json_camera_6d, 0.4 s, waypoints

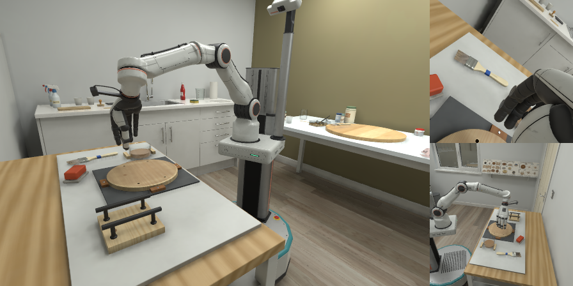R -355 -2 871, -1 96 28, -58 -24 78, 52, tips 21 29 177, 30 103 178, 6 103 178, -18 103 172, -39 107 155. Base. Camera 395, 2 -96 -29
{"arm": {"position": [-0.355, -0.002, 0.871], "rotation": [-0.818, 0.156, -0.554, -0.576, -0.238, 0.782], "gripper": 0.052, "thumb": [0.021, 0.029, 0.177], "index": [0.030, 0.103, 0.178], "middle": [0.006, 0.103, 0.178], "ring": [-0.018, 0.103, 0.172], "little": [-0.039, 0.107, 0.155]}, "base": [0.000, 0.000, 0.000]}

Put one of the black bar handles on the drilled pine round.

{"arm": {"position": [-0.355, -0.002, 0.871], "rotation": [-0.817, 0.164, -0.552, -0.576, -0.241, 0.781], "gripper": 0.053, "thumb": [0.021, 0.030, 0.177], "index": [0.029, 0.104, 0.178], "middle": [0.006, 0.103, 0.178], "ring": [-0.018, 0.103, 0.172], "little": [-0.040, 0.106, 0.155]}, "base": [0.040, 0.051, 0.000]}
